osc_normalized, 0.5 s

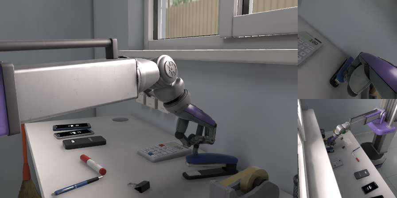R 802 275 68, -1 0 -100, 100 0 -1, 0, tips 21 45 80, 17 51 120, 6 36 87, -8 31 78, -20 32 71. Camera 391 -331 314, 42 89 -16, 91 -43 0

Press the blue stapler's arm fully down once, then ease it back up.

[-0.020, 0.004, 0.195, 0.000, 0.000, 0.000, 1.00, 0.000, 0.000, 0.000, 0.007, -0.018, -0.003, 0.000, 0.000, 0.000, 0.000, 0.000, 0.000, 0.000, 0.000, 0.000]
